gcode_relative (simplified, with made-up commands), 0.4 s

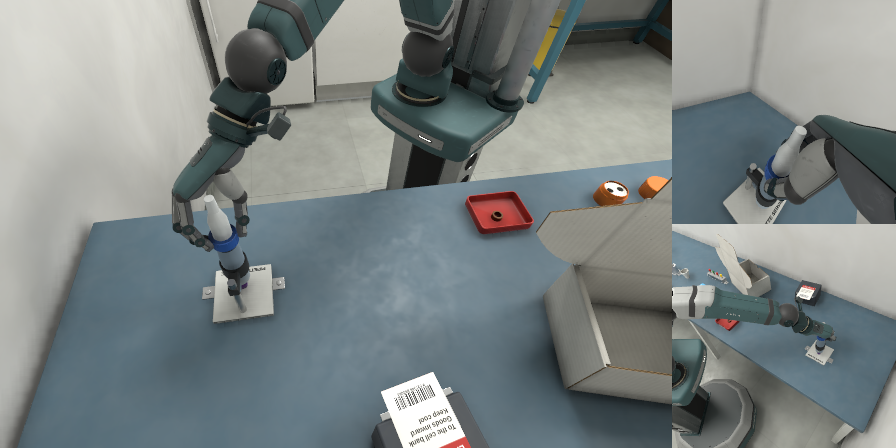R 700 140 159, 10 37 -92, 95 -31 -1, 33, tips 15 22 124, 21 69 125, 4 71 124. Base. Camera 794 480 576, -43 -46 -78, -74 68 0

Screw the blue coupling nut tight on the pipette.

G91 G1 X-1.9 Y-2.8 Z0.0 A19.9 B-6.8 C-16.7 S19.6
M100 (thumb) -0.1 -4.1 0.7
M100 (index) -0.2 2.7 0.9
M100 (middle) -0.3 1.1 0.5
